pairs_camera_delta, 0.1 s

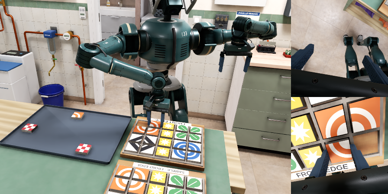R 45 118 1095, -3 89 45, -98 -13 18, 47. L 416 -132 1146, -3 89 46, -100 0 -5, 110. Base. Camera 640, 3 -89 -46

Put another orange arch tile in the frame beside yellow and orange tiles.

R: position x=+0 y=+1 z=+0 grip=+15 | L: position x=+0 y=+0 z=+0 | base forward=+0 left=+0 turn_left=+0.0
